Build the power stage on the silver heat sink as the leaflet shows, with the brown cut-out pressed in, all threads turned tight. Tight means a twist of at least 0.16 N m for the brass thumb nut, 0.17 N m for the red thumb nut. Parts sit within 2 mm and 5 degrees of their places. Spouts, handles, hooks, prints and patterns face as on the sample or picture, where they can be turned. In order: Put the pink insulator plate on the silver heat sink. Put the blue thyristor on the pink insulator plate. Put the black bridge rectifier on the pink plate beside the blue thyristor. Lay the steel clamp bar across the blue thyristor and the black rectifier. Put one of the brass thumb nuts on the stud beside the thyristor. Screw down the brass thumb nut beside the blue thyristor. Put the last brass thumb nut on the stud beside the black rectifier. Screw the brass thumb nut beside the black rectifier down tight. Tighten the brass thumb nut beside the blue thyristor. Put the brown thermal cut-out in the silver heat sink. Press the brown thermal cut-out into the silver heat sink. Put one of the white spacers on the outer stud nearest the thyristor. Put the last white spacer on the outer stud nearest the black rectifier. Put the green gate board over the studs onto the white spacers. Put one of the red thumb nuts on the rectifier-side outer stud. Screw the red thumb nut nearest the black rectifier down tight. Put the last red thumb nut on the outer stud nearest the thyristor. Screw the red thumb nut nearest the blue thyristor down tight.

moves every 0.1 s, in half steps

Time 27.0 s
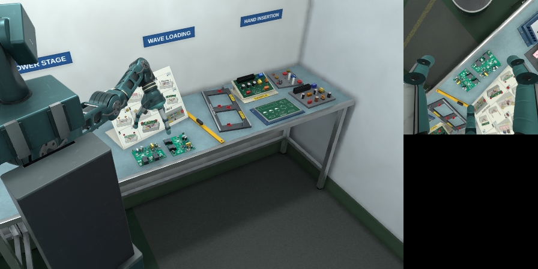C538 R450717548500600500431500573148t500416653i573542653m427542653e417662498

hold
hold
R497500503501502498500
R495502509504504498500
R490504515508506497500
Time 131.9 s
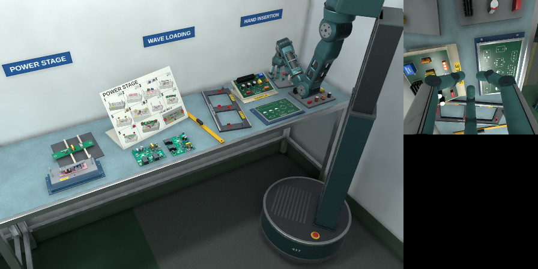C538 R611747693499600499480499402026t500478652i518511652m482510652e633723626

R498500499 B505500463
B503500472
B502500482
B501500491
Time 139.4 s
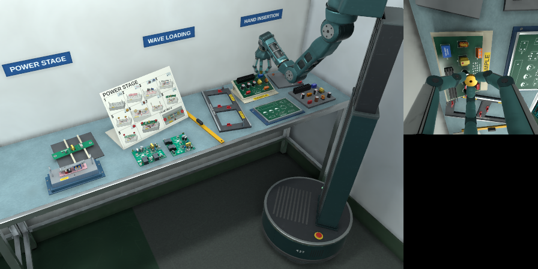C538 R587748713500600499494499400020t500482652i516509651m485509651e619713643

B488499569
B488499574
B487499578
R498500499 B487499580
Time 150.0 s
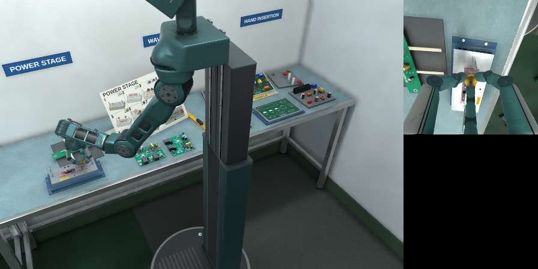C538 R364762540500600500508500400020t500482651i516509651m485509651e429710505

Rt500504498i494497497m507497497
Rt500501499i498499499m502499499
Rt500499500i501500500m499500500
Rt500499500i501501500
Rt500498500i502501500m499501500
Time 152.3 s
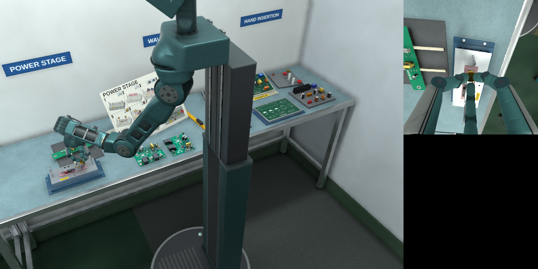C538 R364758540501600500508500400011t500487652i512507652m488507652e428710505

Rt500502499i497498498m503498498
Rt500510495i487492492m513492492
Rt500502499i498499499m502499499
Rt500507497i492495496m508495496
Rt500501500i499499500m501499500
Rt500500501i500500501m500500501
Rt500501500i499500500m501500500
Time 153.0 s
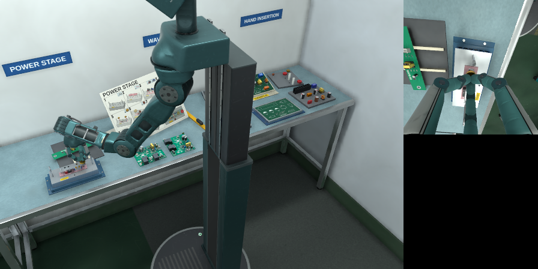C538 R364758540501600500508500400001t500491651i507504651m492504651e428710505

R500500500499492502500t500499501i501501501m499501501
R500502500497452500500i501501501m499501501
R503502500497410500500
R503504500499388502500t500499500
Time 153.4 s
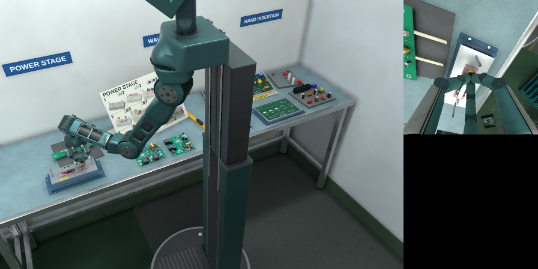C538 R364759539501600499542499409003t500490652i509505652m491505652e433713506

R502506501500400503500
R502512501502480501500
R503514500500568500500
R503514497500612497500
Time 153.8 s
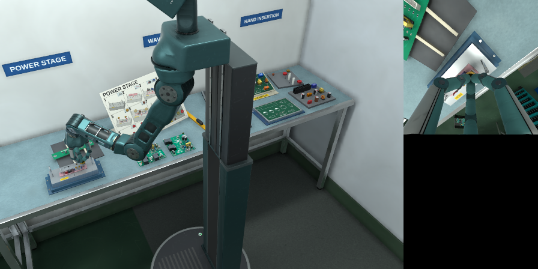C538 R364760540499600499557500418003t500490652i508505652m491505652e436714506

R503512497500622497500
R503512497500624497500t500499501i501500501m500500501
R501512498500622497500t500501500i498499499m502499499
R500506500500622497500t500504498i494496497m506496497
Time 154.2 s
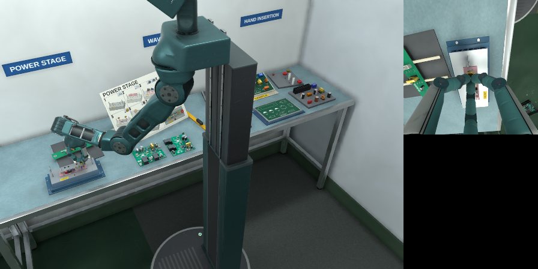C538 R364760540499600499472499404003t500490652i508505652m492505652e423705507

R500500500500606497500t500505498i492496496m507496496
R498496499500524497500i494497497
R500492500501434498500t500498501i502501501m498501501
R504492498501390498500t500498501
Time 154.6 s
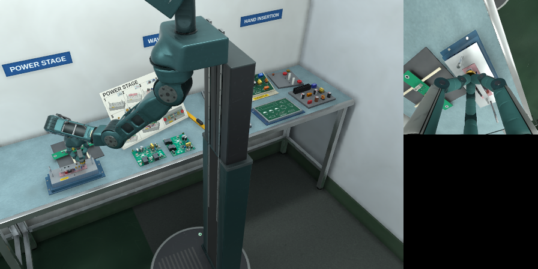C538 R363759540499600499454499411000t500491651i507504651m493504651e420702508

R506494500500382500500i502501501
R503498500500380500500
R500502503502380501500
R499506502502380501500
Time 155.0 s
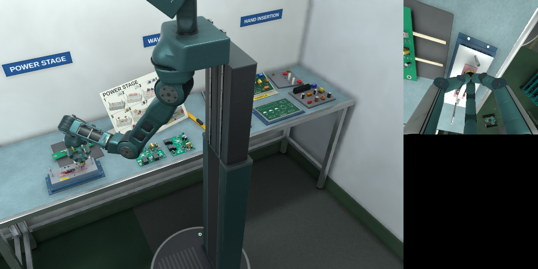C538 R364759539500600499540499408003t500490652i509505652m492505652e433713506

R502508501502398501500
R503510500502480501500
R506512500500568500500
R504514498498612499500
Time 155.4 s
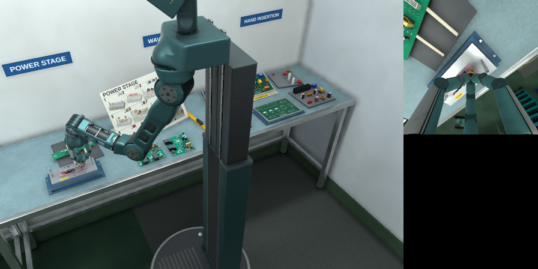C538 R364760540499600500557500418003t500490652i508505652m492505652e436714506

R503514500498622499500
R503514500500624497500
R501512498498624496500t500499501m499501501
R501506498498622496500
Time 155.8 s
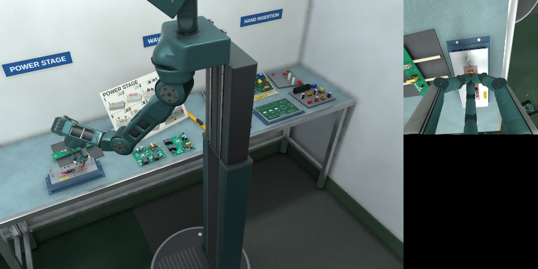C538 R364760540498600499472499404003t500490652i509505652m492505652e423705507

R500500500501606496500i501501501
R500496500501524496500
R500494500501436498500t500499501
R504494498500392500500i499500500
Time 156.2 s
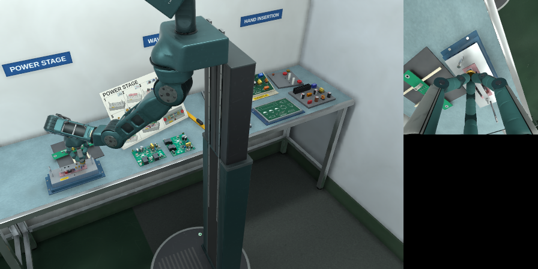C538 R363759540500600499454499411005t500489653i509505653m491505653e420702508

R506496500500382500500
R504498501500380500500
R502500501502380501500
R499504502502380501500
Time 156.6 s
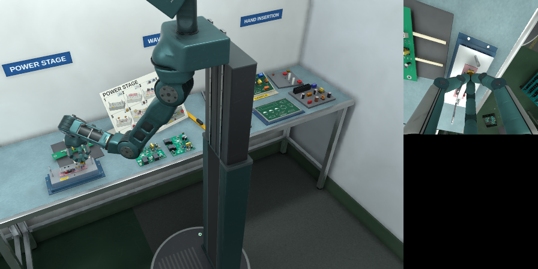C538 R364759539500600499530499405005t500489653i509505653m491505653e433713506

R500508503502396501500
R502512501502480501500
R506514500500570500500
R504514498498612499500t500501499
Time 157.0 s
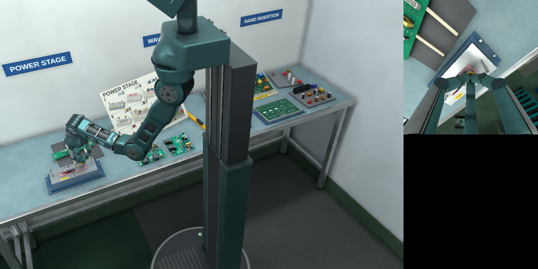C538 R364760539499600499557500418004t500489653i508504652m491505652e436714506

R501514498500622497500i501501500
R501514498500624497500i502501501
R503512500500624497500t500502499m500500501
R500506500500622494500
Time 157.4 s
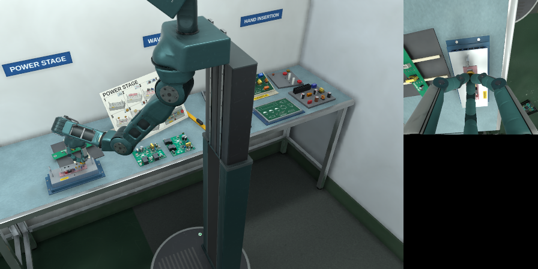C538 R364760539498600499472498404004t500488653i508504652m491505652e424706507

R500500503500608494500t500503499
R502496501501526496500i503501502
R502494501501436498500m499501501
R503494497503390500500t500503499i501501501
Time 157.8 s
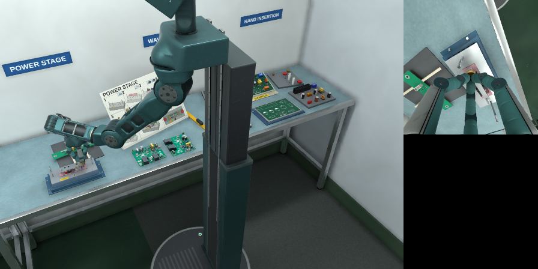C538 R363759540499600498454498411004t500490652i510506653m491505653e420702508

R504494498503382500500t500501500
R503498500500380500500t500499500i499500499
R503502503500380500500
R500506503502380501500
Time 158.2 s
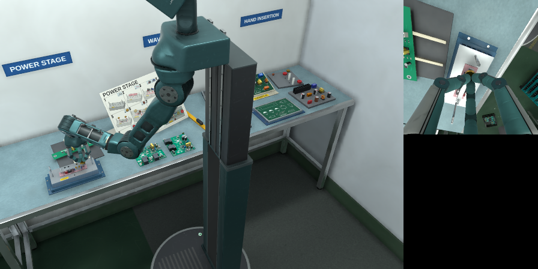C538 R364759539500600499540499408004t500490652i509505653m491505653e433713506

R500508503502398501500
R503510500502480501500
R506514500500568500500m500500499
R504514498498612499500
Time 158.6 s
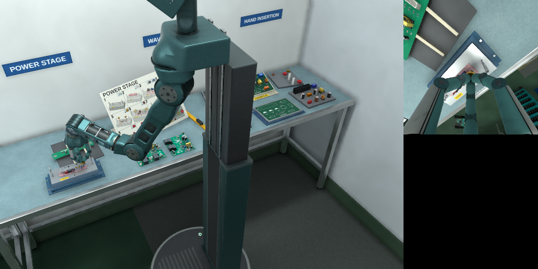C538 R364760539499600499557500418003t500490652i509505652m492505652e436714506

R503514500500622497500
R501512498500624497500
R501512498500624497500t500499501
R500506500500622497500
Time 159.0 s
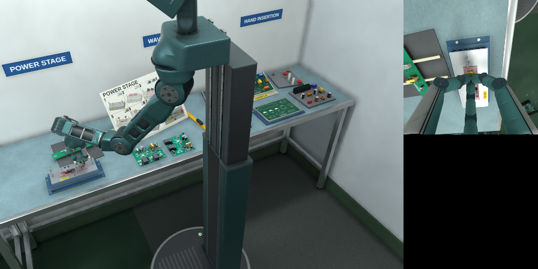C538 R364760539498600499483499401003t500490652i509505652m491505652e424706507

R500500500500606494500
R500496500501526496500i501500501
R500494500501436498500m500500501
R504494498500390500500
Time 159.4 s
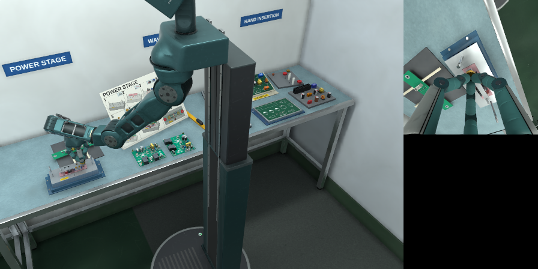C538 R363759540500600499454499411005t500490652i509505653m491505652e420702508

R506494500500380500500
R504498501502380501500
R500502503502380501500
R500506503500380500500
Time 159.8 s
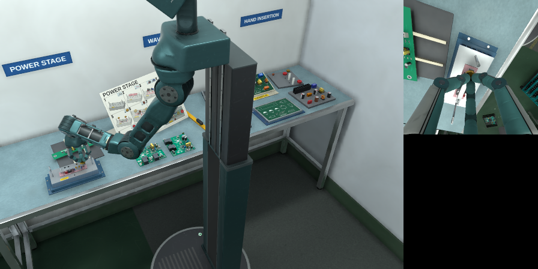C538 R364759539500600499540499409005t500489653i510506653m491505653e433713506

R500506503502390501500
R502504501500432503500
R503502500502474501500
hold
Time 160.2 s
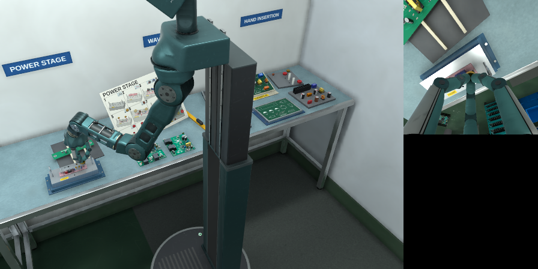C538 R364759540500600500581500442004t500489653i508505652m491505653e439716507

Ri501500500
hold
hold
R503508500498550499500
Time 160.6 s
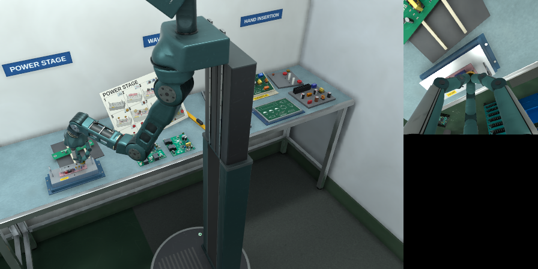C538 R364759540500600500579500439003t500490653i508505652m491505653e439716507

R503514500498600499500
R501514498498620499500
R501514498500620497500m499501500
R501514498500622497500
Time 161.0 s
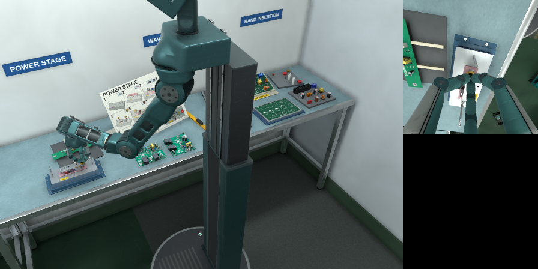C538 R364760540499600499505499400003t500490652i509505652m492505652e430711506

R501512498500622497500
R500506500500622497500
R500500500500606497500
R500496500500524497500
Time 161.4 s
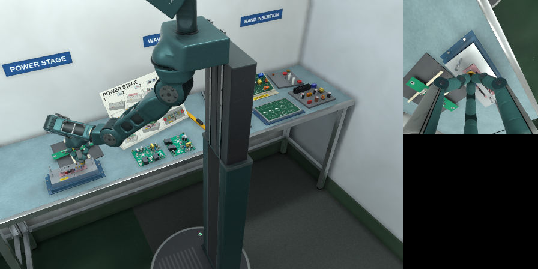C538 R364760540499600500436499423004t500490652i509505652m491505652e417699509

R500494500498432499500
R501494498500388500500
R504494498502380501500
R503498500502380501500
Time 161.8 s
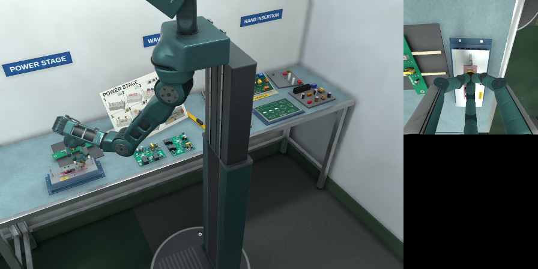C538 R364758539500600499508499400005t500489653i509505652m491505652e427708506

R500502503500382500500
R500506503500380500500
R502508501502396501500
R503510500502480501500
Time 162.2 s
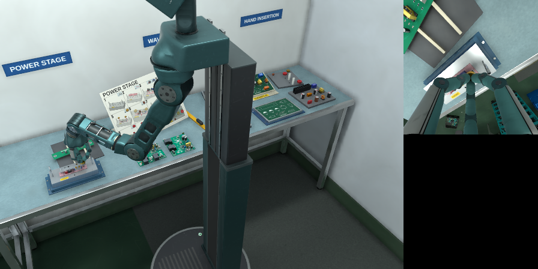C538 R364760540500600500573500431005t500489653i509505652m491505652e438715506

R504512498500568500500
R503514497498612499500
R501512498500622497500t500501500m500500501
R501512498500624497500
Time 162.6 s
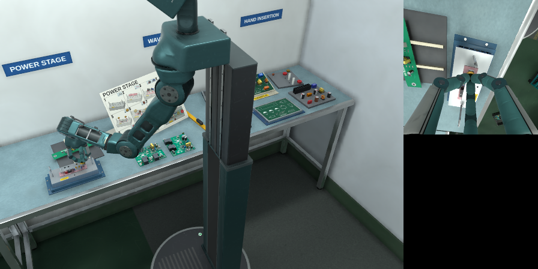C538 R364760539499600499517499401004t500489653i508505652m491505652e430711506

R500512500500624497500
R500506500500622497500t500502499i502501501
R499500502501606496500i502501502
R499496502501524496500
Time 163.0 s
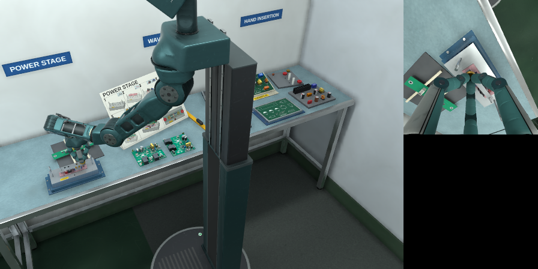C538 R364760539499600499437498422004t500489653i508505652m492505652e417699509

R502494501501436498500
R504494498501392498500t500502499
R506496500503382500500
R503498500502380501500t500499500i499500499
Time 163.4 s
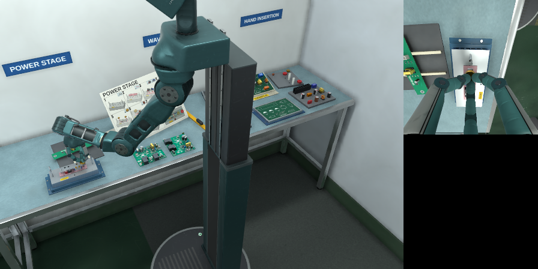C538 R364759539500600499508499400004t500491652i510506654m491505653e427708506

R503500503500380500500
R500504503500380500500
R500508503502396501500
R502512501502480501500
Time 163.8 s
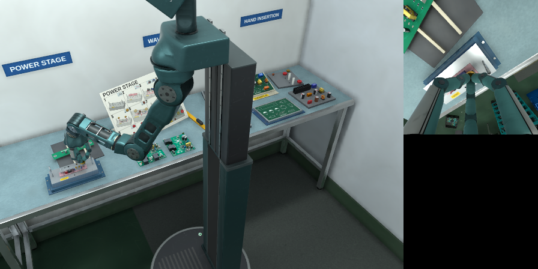C538 R364760540500600500574500433004t500490652i509505652m491505653e438715506

R504514498500568500500
R504514498498612499500
R503514500500622497500
R501514498500624497500
